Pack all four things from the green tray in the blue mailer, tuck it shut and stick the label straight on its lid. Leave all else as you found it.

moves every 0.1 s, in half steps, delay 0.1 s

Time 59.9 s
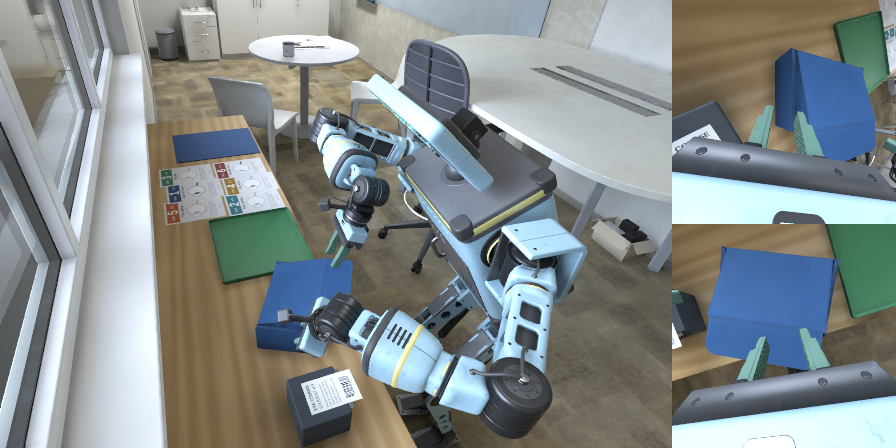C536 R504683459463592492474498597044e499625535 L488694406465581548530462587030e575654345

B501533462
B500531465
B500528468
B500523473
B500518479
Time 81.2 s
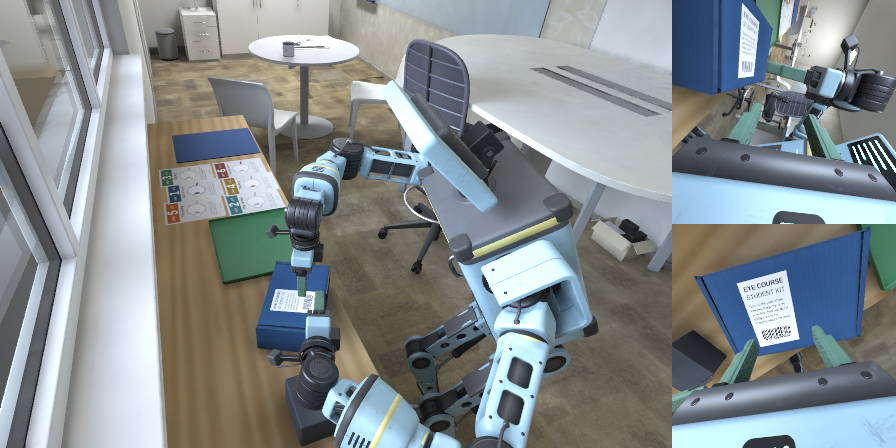C536 R486691448500600500507500600080e510640520 L498679414499517599501401517069e567676327

R469450548
R480468532
R490484517
hold
hold
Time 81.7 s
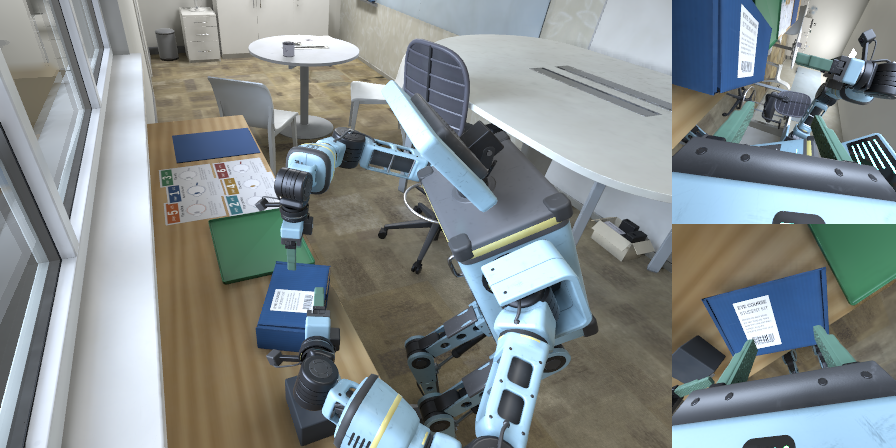C536 R480681458500600500507500600080e511636528 L498679414499517599500401517080e567676327

hold
hold
hold
hold
hold
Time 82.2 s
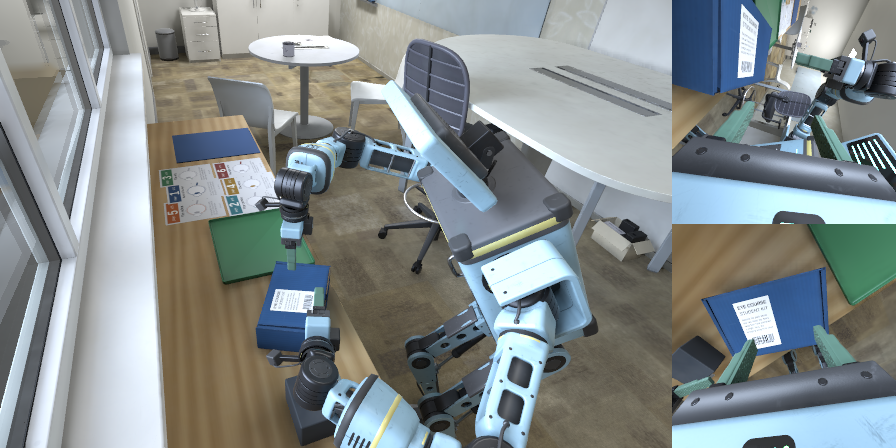C536 R480681458500600500507500600080e511635528 L498679414499517599500401517080e567676327

hold
hold
hold
hold
hold
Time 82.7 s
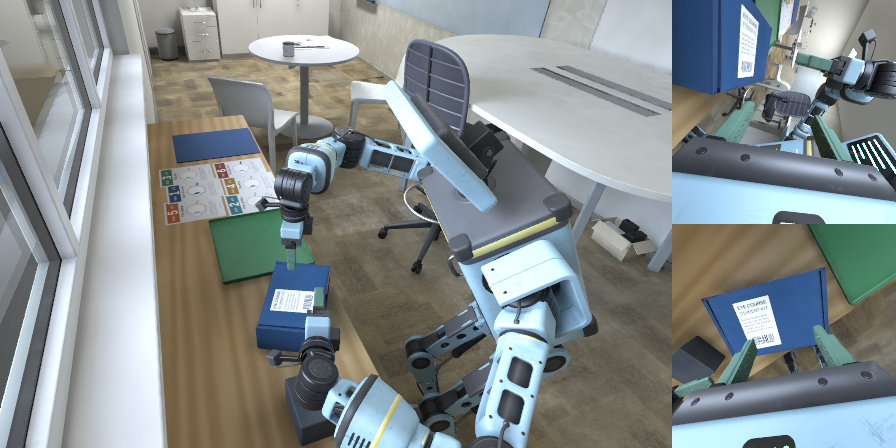C536 R480681458500600500507500600080e511635528 L498679414499517599500401517080e567676327

done
